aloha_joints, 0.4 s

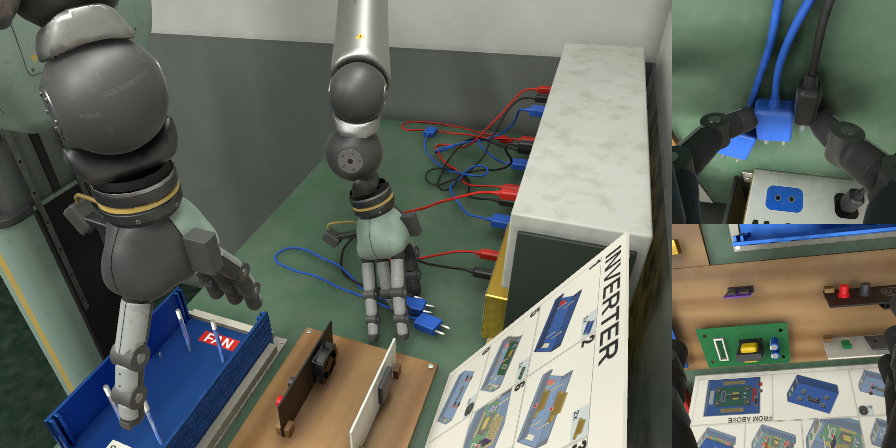R joints 124 50 -125 117 -74 15 62, 474 -282 215, 0 0 -100, 0 100 0, 126, tips 0 -75 145, 23 74 147, 0 74 147, -23 74 147. L joints 87 18 -115 94 -56 -24 74, 573 47 20, 35 -6 -94, -1 100 -6, 34, tips 0 27 144, 23 -88 141, 0 -24 146, -23 -89 140. Torso joints 777. Base. Camera 759 -521 567, -38 73 -57, 91 42 -7
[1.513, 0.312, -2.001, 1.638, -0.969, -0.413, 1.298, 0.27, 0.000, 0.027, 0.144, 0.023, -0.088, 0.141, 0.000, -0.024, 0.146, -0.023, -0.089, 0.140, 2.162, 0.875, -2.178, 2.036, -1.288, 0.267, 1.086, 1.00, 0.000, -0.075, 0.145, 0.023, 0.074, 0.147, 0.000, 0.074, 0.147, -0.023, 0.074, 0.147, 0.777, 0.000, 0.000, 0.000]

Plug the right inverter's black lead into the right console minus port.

[1.527, 0.342, -2.015, 1.744, -0.986, -0.453, 1.363, 0.15, 0.000, 0.006, 0.137, 0.023, -0.087, 0.141, 0.000, 0.005, 0.134, -0.023, -0.081, 0.144, 2.165, 0.875, -2.177, 2.036, -1.290, 0.269, 1.086, 1.00, 0.000, -0.075, 0.145, 0.023, 0.074, 0.147, 0.000, 0.074, 0.147, -0.023, 0.074, 0.147, 0.776, 0.000, 0.000, 0.000]
